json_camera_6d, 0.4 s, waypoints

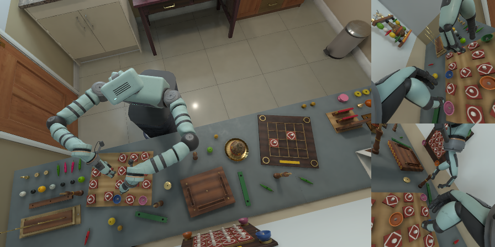R -403 253 954, 7 35 93, 62 72 -32, 29, tips 12 19 105, 20 60 105, 5 60 105. L -292 330 919, 7 34 94, 79 -59 16, 29, tips 13 -19 104, 20 -60 105, 5 -60 106. Base. Camera 1182, -7 -35 -94
{"right": {"position": [-0.403, 0.253, 0.954], "rotation": [0.785, -0.596, 0.169, 0.616, 0.720, -0.319], "gripper": 0.029, "thumb": [0.012, 0.019, 0.105], "index": [0.020, 0.060, 0.105], "middle": [0.005, 0.060, 0.105]}, "left": {"position": [-0.292, 0.330, 0.919], "rotation": [-0.607, -0.732, 0.311, 0.792, -0.589, 0.161], "gripper": 0.029, "thumb": [0.013, -0.019, 0.104], "index": [0.020, -0.060, 0.105], "middle": [0.005, -0.060, 0.106]}, "base": [0.000, 0.000, 0.000]}

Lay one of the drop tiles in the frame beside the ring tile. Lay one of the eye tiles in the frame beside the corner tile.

{"right": {"position": [-0.415, 0.240, 1.040], "rotation": [0.461, -0.840, 0.285, 0.884, 0.410, -0.224], "gripper": 0.029, "thumb": [0.012, 0.018, 0.105], "index": [0.020, 0.060, 0.105], "middle": [0.005, 0.060, 0.105]}, "left": {"position": [-0.317, 0.388, 0.980], "rotation": [-0.758, -0.594, 0.270, 0.649, -0.727, 0.224], "gripper": 0.028, "thumb": [0.013, -0.019, 0.104], "index": [0.020, -0.060, 0.105], "middle": [0.005, -0.060, 0.106]}, "base": [0.000, 0.000, 0.000]}
